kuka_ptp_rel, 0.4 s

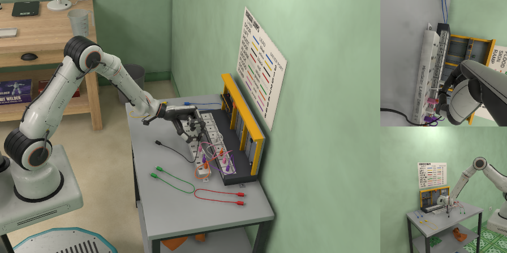R joints -21 40 109 86 -63 -83, 723 17 871, 26 -84 -48, 96 27 5, 0, tips 25 51 154, 26 79 156, 9 64 89, -14 61 79, -31 60 72. Torso joints 510. Base. Camera 66 -1074 2033, 37 66 -65, 89 -45 4

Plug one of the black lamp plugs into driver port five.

PTP_REL {A1 -0.09, A2 2.29, A3 -0.66, A4 -0.66, A5 -0.98, A6 2.03}
GRIP(0.2)
